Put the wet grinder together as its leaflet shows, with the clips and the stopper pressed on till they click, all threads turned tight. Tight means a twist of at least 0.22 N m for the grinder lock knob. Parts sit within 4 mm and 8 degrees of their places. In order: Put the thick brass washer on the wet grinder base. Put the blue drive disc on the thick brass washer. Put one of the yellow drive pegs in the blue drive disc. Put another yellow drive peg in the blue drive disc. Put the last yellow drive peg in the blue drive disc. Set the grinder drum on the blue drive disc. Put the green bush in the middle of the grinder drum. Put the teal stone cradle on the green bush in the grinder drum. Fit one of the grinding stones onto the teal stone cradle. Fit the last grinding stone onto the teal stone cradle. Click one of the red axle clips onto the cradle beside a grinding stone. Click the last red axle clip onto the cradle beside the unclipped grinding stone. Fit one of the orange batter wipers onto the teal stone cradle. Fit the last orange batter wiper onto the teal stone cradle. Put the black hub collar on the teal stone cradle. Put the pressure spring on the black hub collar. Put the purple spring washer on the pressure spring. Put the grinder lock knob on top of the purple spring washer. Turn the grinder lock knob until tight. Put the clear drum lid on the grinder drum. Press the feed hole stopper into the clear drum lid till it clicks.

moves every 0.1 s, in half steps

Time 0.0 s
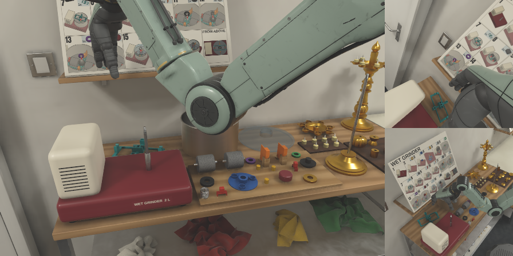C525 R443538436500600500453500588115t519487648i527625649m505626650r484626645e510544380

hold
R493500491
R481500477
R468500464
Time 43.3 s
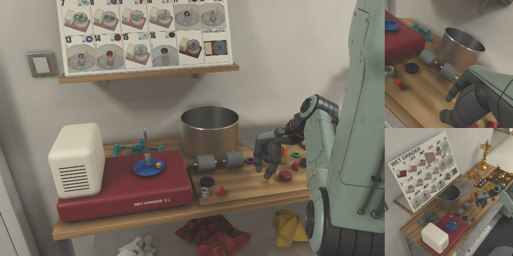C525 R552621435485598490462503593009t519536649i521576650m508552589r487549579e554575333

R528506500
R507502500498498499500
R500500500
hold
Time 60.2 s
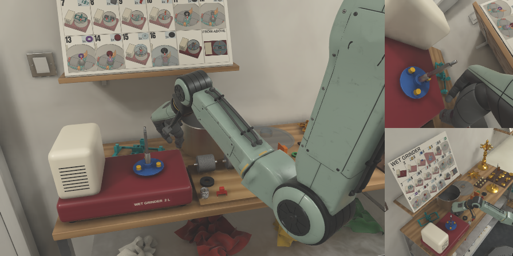C525 R482597444517593532427490568008t519537649i521575650m508552589r487549579e545574342

hold
hold
hold
Rt500498500i500503500m500500501
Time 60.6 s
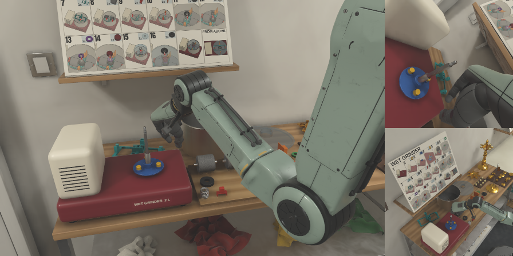C525 R482597444517593532427490567008t519537649i521576650m508552589r487549579e545574342

Rt500488502i500515502m499501513r500499506
Rt499471502i501529502m498512537r499503531
Rt500461500i504536500m497545554r497526557
Rt500463497i502533497m498569544r495569556
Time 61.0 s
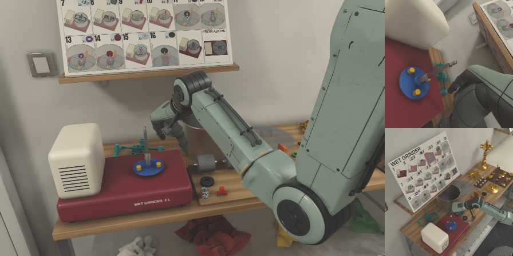C525 R482597444517593532427490567073t519503651i523610652m505579640r484561628e545574342

Ri505521496m499559520r497567532
Rm500528502r500548506
Rm500510499r502520498
Ri501501500r501509499
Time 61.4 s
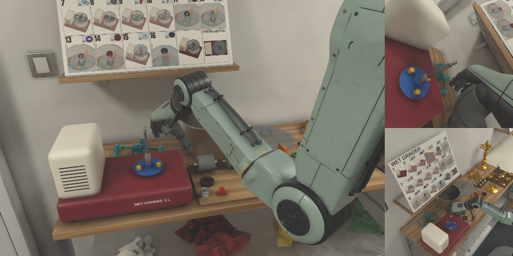C525 R482597444517593532427490567115t519487647i527625649m505624650r484625645e545574342

R503500502499502502500t500507501i500494501m500497500r500497500
R510500511498510503500t500510501i500490501m500491500r500491500
R517500522497518505500t500512501i500488501m500488500r500488500
R525498529498522508500t500511500i500489500m500489500r500489500
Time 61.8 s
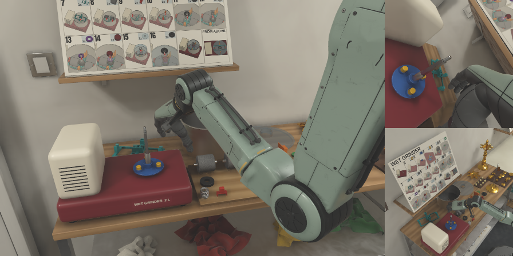C525 R485597447516594529434489574096t519499649i527613650m505614650r484615645e544574343

R528498531498524511500t500511500i500490500m500489500r500490500
R530500532498526511500t500511500i500490500m500489500r500490500
R527498533497526510500t500511500i500490500m500489500r500490500
R527496533499526509500t500511500i500489500m500489500r500489500
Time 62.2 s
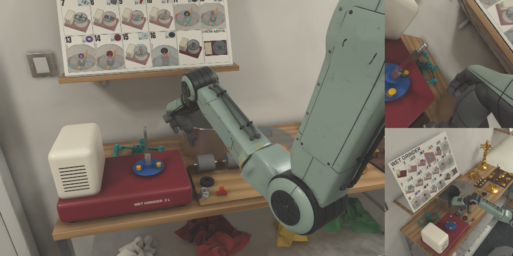C525 R491596454514596524451486586068t519513649i527600650m505600650r484601646e544573346

R527498533501524510500t500510500i500489500m500490500r500489500
R530500532501524510500t500510500i500489500m500489500r500489500
R530498532501526510500t500509500i500489500m500489500r500489500
R528498531501526510500t500509500i500489500m500489500r500489500
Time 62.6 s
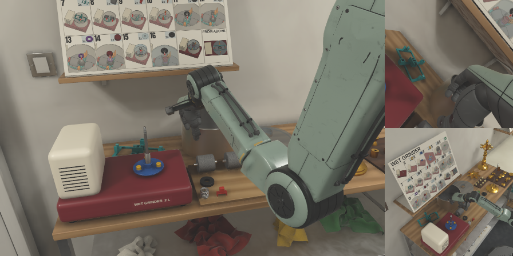C525 R497596461510597522470482594042t519525649i527586650m505586650r484587646e543573349

R530498532501526510500t500509500i500495500m500494500r500493500
R528498531501526510500t500508500i500495500m500495500r500495500
R528498531502526508500t500503500i500496500m500496500r500496500
R530498532504524509500i500498500m500499500
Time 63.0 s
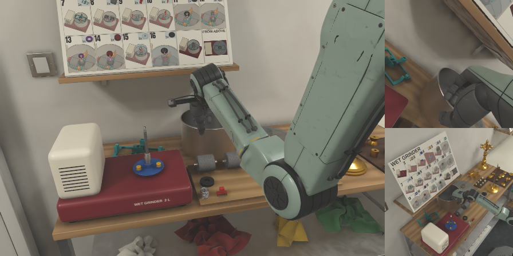C525 R504596468507598521491480598027t519533649i527579650m505579650r484580646e542572353

R530498532504524509500t501505498i500496499m500498499
R530500532504526509500t500502500i500499500m500499500
R526498530505524508500t500503500i500498500
R521498524506520506500t500504500i500498500m500499500
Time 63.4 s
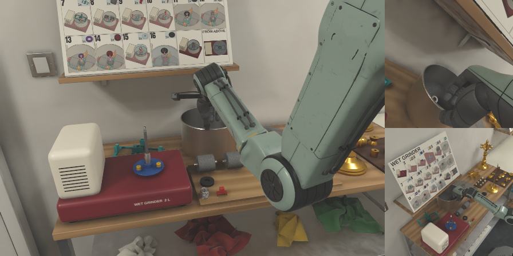C525 R510596475504597523511477597023t520536648i527577650m505578650r484579646e542571356

R516498516504514505500t500499500i500501500
R509500508
hold
hold
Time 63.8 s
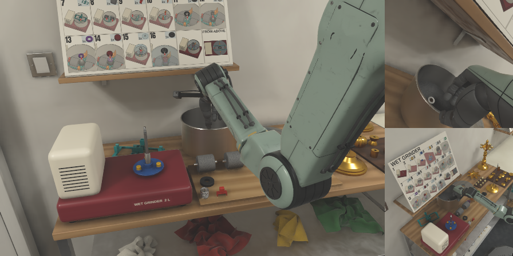C525 R512596477503597524515476596024t519534648i527578650m505578649r484579646e542571357

R488520500
R478542501
R485558502
R495566501
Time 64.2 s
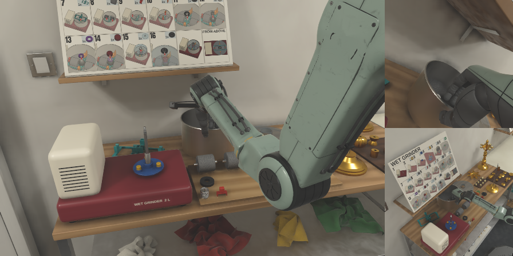C525 R509606477504597523515476596024t519534648i527578650m505578649r484579646e541571357

R498570499
R499568497
R501558498
R500546500
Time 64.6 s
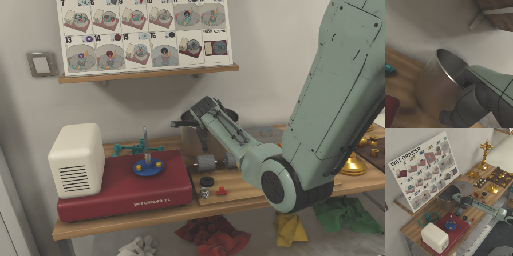C525 R509620477504597523515476596024t519534648i527578650m505578649r484579646e542571355

R500526500
R500508500
hold
Rt500501500i500498500m500499500r500498500
Rt500504500i500495500m500496500r500495500
